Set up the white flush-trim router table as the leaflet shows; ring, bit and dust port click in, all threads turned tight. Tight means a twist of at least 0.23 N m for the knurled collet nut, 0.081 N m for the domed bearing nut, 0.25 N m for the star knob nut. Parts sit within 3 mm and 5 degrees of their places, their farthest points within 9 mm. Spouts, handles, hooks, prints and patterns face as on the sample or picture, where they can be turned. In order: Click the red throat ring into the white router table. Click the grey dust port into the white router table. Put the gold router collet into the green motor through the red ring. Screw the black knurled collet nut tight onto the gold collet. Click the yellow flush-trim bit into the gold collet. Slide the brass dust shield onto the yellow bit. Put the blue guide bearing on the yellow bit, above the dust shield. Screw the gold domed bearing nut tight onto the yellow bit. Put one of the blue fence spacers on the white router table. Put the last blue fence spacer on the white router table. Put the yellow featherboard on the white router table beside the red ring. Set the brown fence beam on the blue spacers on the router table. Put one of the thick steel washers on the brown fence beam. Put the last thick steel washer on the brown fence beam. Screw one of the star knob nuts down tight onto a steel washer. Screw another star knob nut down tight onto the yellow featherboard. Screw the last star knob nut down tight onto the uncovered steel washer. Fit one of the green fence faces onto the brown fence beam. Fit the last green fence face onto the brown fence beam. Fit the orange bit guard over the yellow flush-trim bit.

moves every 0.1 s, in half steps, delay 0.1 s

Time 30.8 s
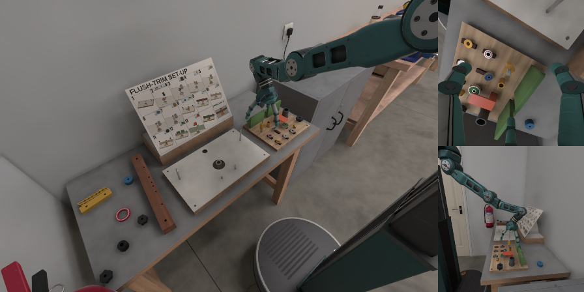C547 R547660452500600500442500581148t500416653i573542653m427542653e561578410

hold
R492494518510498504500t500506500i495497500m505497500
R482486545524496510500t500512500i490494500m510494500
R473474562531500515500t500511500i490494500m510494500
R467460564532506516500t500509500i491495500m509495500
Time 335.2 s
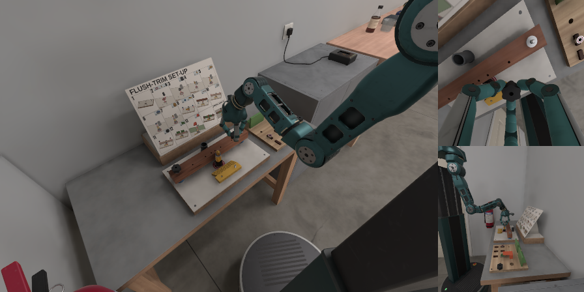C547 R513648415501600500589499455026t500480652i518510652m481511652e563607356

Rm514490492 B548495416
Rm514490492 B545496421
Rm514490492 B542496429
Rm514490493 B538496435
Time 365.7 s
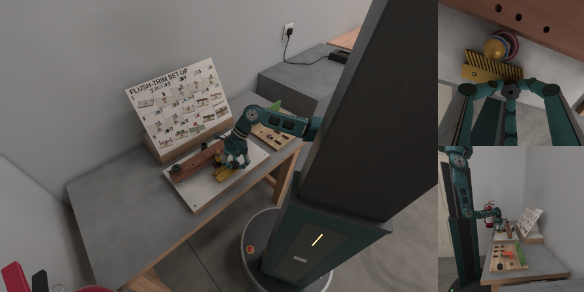C547 R507670385500600500580500560028t500477651i519511652m481511651e581610370

hold
hold
Rm528484481
Rt500521489
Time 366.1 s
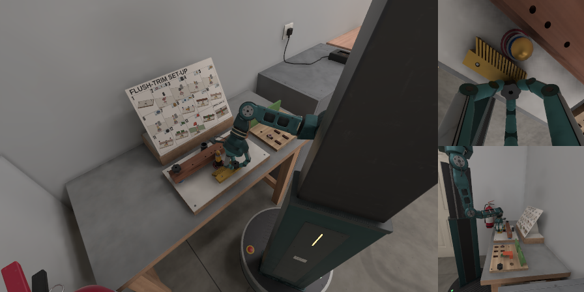C547 R507670385500600500571500571027t500478651i518511652m481511651e580610370

hold
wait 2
R499500502500502500500
R499500502500530500500
R499500502500562500500
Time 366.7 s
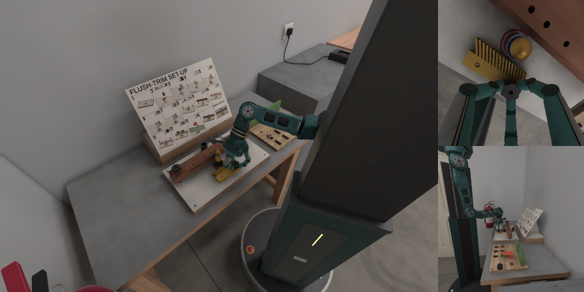C547 R507670385500600500576500565026t500479651i518510651m481511651e581610370

R500500500500580500500
R500498500500578500500
R499498502499550502500
hold
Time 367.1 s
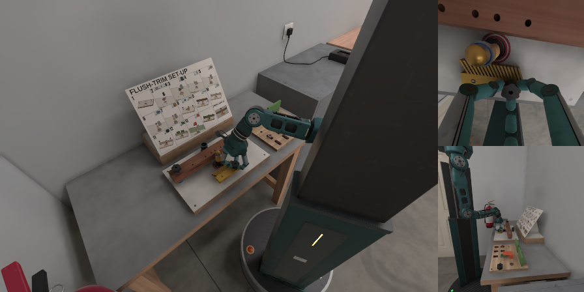C547 R507670385500600499598500522025t500479651i518510651m482511651e586611367

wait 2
Rt500511495i484491492m515492492
Rt500499500i499500500m501500500
R499498502500504500500i501500500m499500500
R498500499t500499500i501501500m499500500
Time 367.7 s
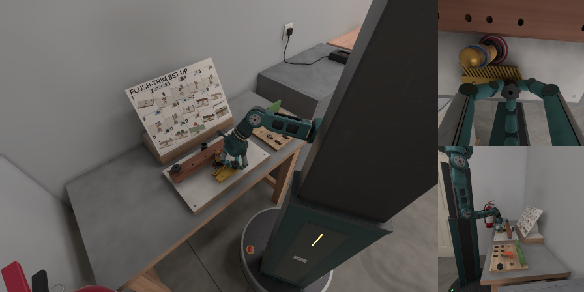C547 R507670385500600500598500521029t500477651i519511652m479512652e586611367

Rt500498500i502501500
Rt500497500i502501500m499500499
Rt500493501i508505500m494503500
Rt500494501m493504500
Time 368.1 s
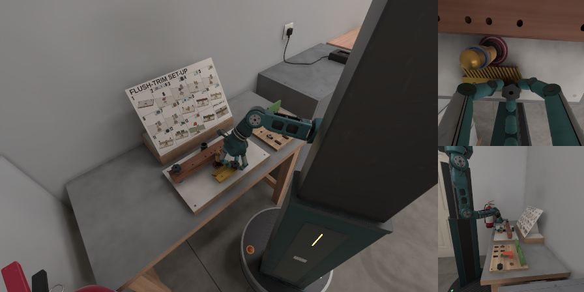C547 R507670385500600500598500520033t500475651i521512652m478513651e587611367

Rt500495501m495503501
Rt500497501
hold
hold
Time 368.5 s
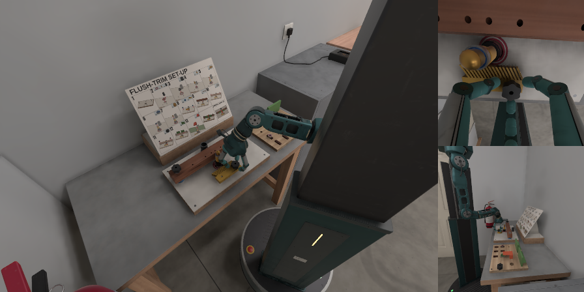C547 R507670385500600500598500520048t500468653i528516652m472516652e587611367

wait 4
R500484500
R503466503i499499500m501500500
R512452510
R528448523500502500500
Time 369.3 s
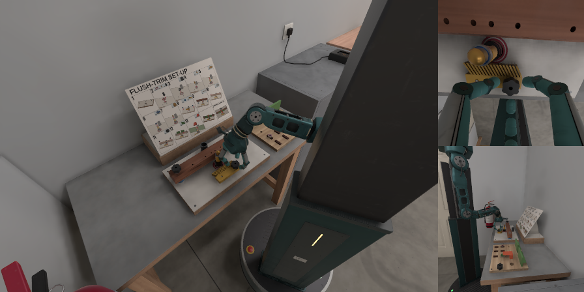C547 R508664386500600500598500520047t500468653i527516652m473516652e587611367

R551462545
R571484561501504498500
R582494570
R584498572500504500500
